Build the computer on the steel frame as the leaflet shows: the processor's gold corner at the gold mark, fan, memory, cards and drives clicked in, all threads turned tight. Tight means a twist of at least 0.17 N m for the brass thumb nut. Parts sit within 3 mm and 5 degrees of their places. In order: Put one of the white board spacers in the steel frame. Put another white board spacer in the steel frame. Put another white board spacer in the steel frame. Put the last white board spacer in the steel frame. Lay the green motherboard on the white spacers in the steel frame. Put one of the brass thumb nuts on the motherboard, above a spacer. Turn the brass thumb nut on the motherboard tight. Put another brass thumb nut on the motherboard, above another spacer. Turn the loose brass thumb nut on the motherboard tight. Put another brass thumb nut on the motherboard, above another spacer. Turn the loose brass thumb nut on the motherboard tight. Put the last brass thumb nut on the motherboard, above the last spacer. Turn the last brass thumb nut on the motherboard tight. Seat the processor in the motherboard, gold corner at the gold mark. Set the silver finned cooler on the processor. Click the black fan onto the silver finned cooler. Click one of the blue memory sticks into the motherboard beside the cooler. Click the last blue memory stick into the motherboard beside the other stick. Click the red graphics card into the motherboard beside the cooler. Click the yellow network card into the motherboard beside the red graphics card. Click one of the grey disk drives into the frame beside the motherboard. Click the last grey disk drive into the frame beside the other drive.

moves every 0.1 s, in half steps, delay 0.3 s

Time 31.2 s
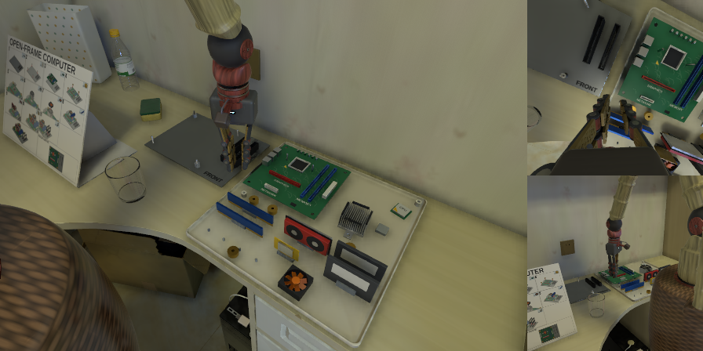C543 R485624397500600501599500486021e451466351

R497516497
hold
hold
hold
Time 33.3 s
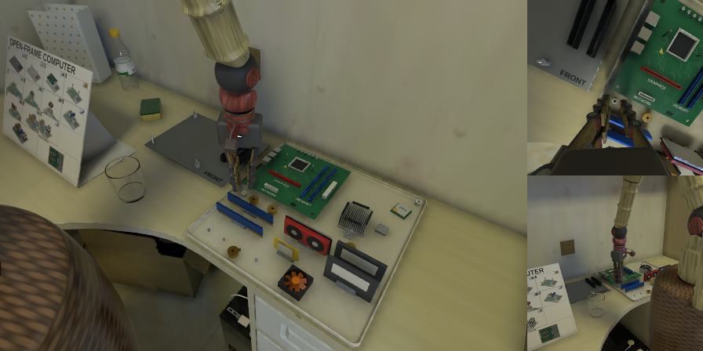C543 R487636394500600500599500488021e456476355

R497502497
R499498499
hold
hold
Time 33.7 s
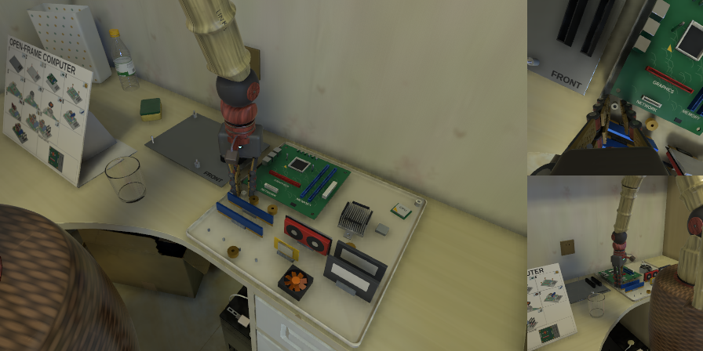C543 R487641394500600500599500488021e457478356

hold
hold
hold
R497474500
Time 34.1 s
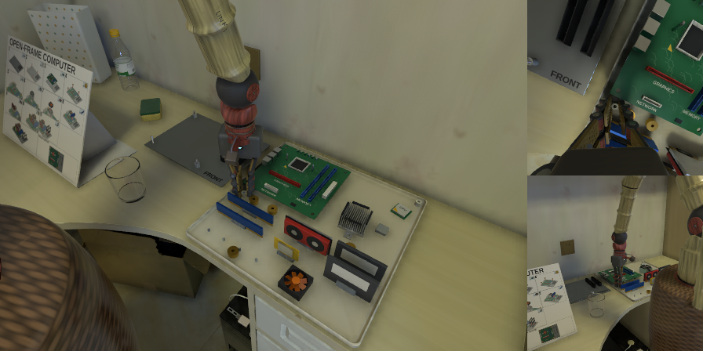C543 R487641394501600500599500488012e457478356

R494450503
R484426512
R464420522
R437432547
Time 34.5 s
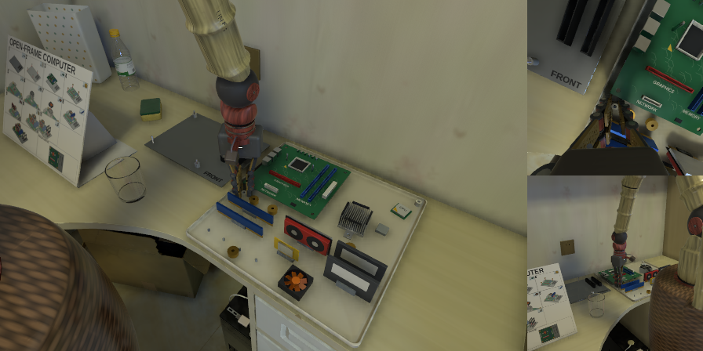C543 R487638394501600501599499488012e456475354

R412456567
R399482579499500501500
R394494583
R394502580
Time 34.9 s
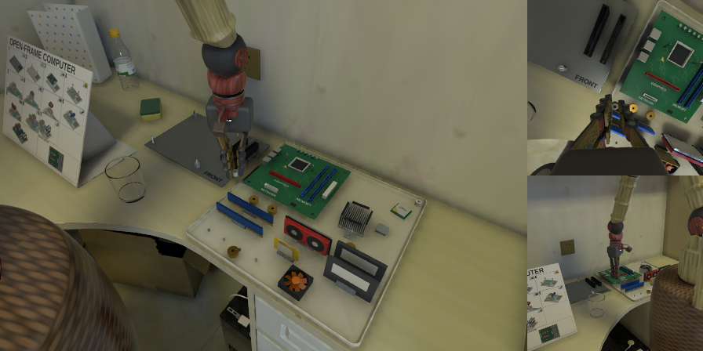C543 R477624401501600500599499488012e445466355

R394502580
R394502580
R394502580
R396504579
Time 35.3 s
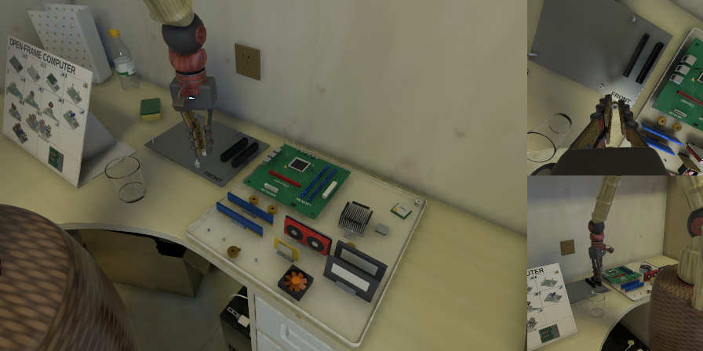C543 R458623416501600499599499488012e435467362

R400502577
R407502571
R419502563
R438514548
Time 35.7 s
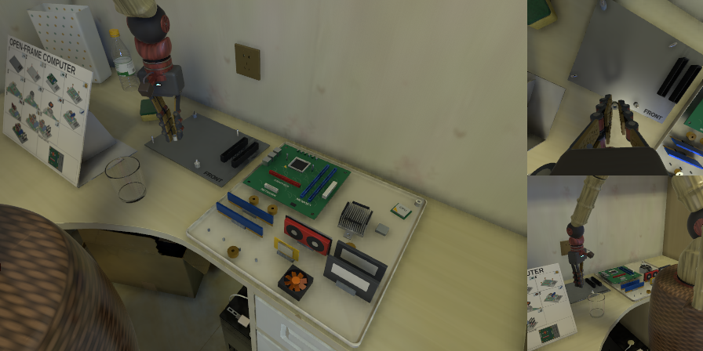C543 R436624433501600500599499488012e422471370

R456526535
R476530519
R491528505
R499516499
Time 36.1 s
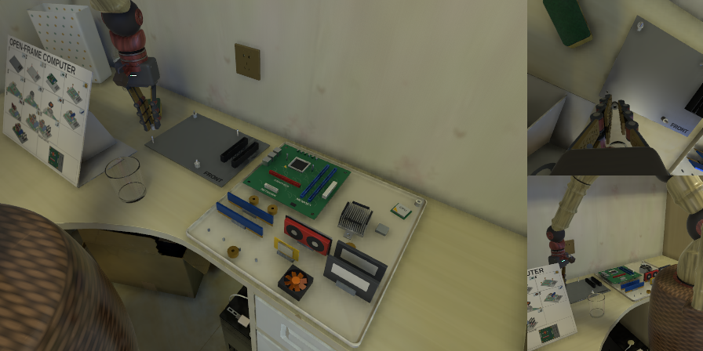C543 R417626447501600500599499488012e411479378

hold
hold
hold
hold
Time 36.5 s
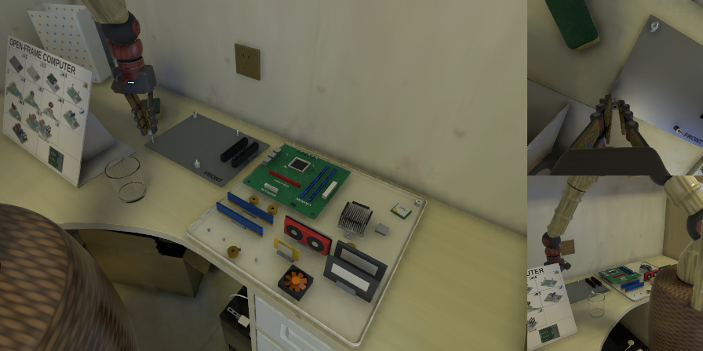C543 R415632449500600500599500488012e410482380

hold
R503498497
R504496496
R504496496
hold
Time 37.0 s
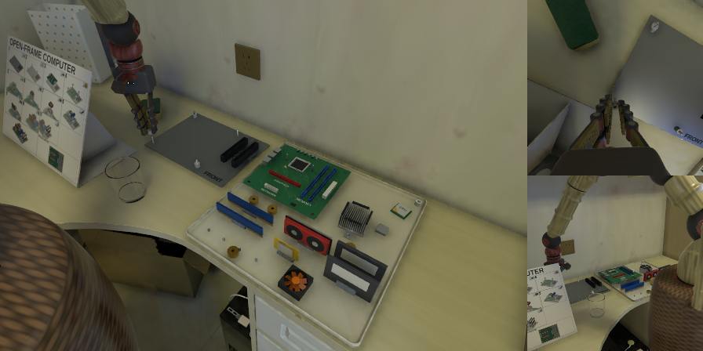C543 R415632449500600500599500488012e410482380

hold
hold
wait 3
R500498497
R499502499
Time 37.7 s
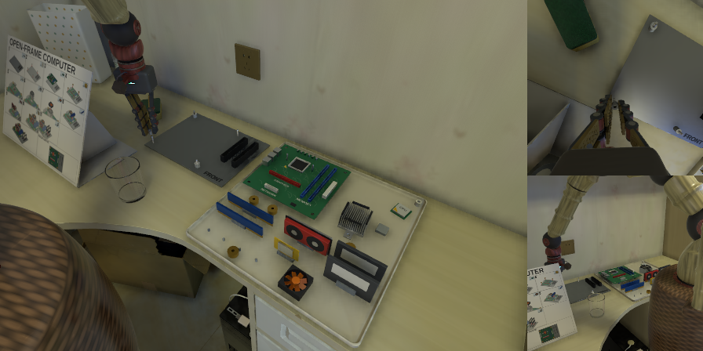C543 R416632449500600500599500488012e411482380

R499504499
R499504499
R500504497
R500506497
R503508497
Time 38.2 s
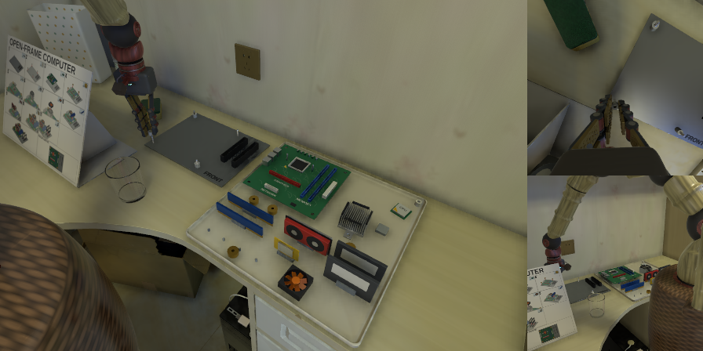C543 R415633449500600500599500488012e410483381

R501508499
R501508499
R500508497
R500508497
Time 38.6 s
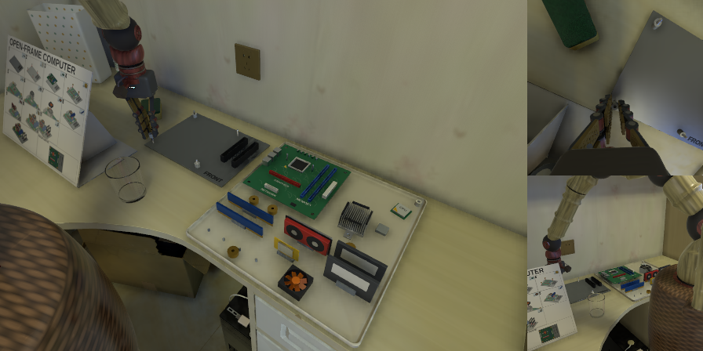C543 R415635449500600500599500488012e411485381

R500508497
R500508497
R502510496
R503508497
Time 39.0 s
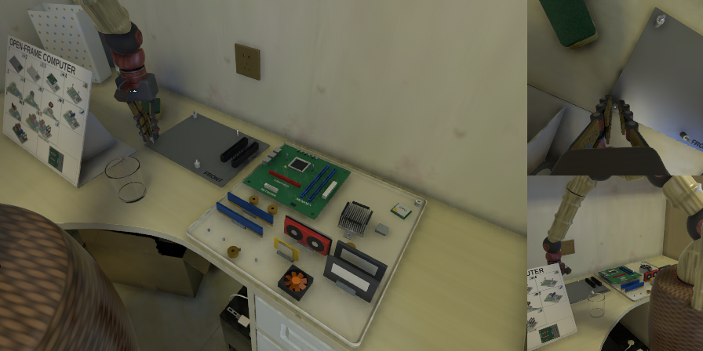C543 R415638449500600500599500488012e410487382

R501506499
hold
hold
R500498497500500500510
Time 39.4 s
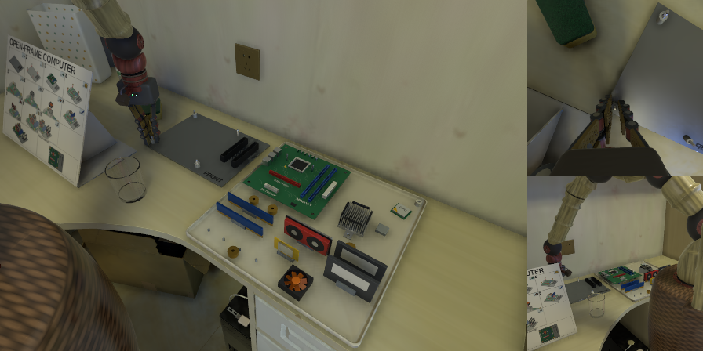C543 R415640449500600500599500488012e411489383

R500498497500500500509
hold
hold
hold
hold
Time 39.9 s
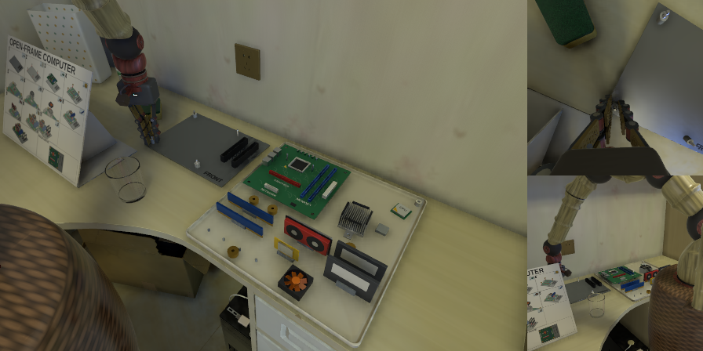C543 R415640449500600500599500488015e411489383

hold
hold
R503474497
R507450496500502500497
R524426491501506501500
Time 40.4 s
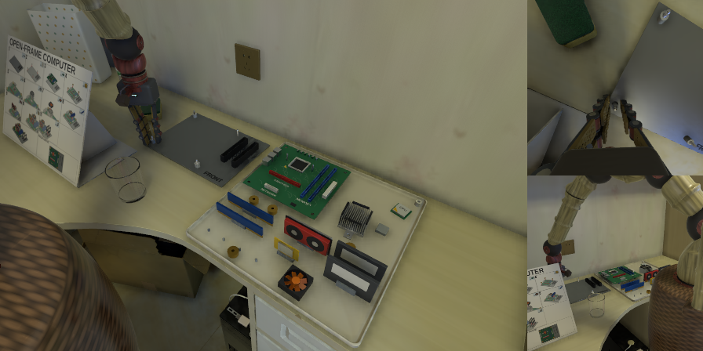C543 R415640449500600500599500488021e411489383

R548426478500512503497
R584444467500518503500
R612474457501524501500
R624492452501528501500
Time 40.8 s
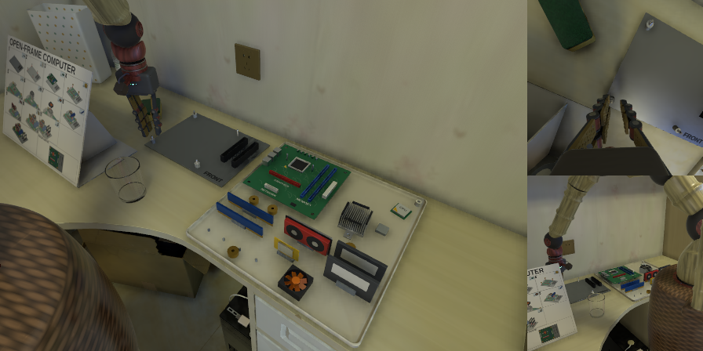C543 R418630448500600501599500485021e412482380

R624496452501530501500
R624496452501532501500
R624496452501534501500
R624496452503536500500
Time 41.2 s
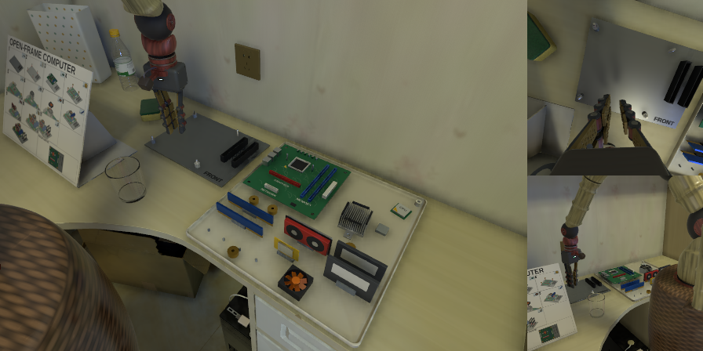C543 R444625438498600502594503465018e428475372

R626496451503538500500
R626496451503540500500
R625496454503542500500
R623498453503542500500
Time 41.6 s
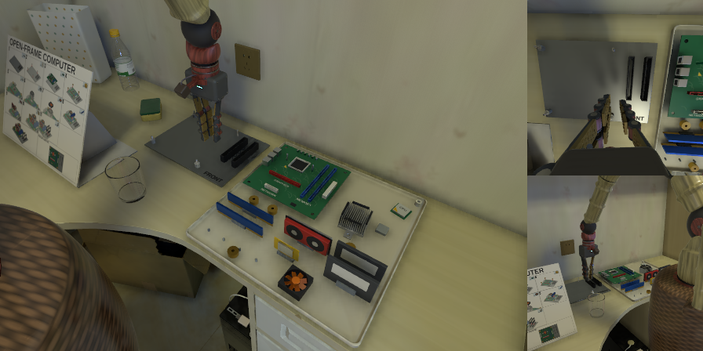C543 R471625429497600505582505442018e443474365

R623496453504542499500
R623498451503542497500
R623496453503544497500
R624496455504544499500
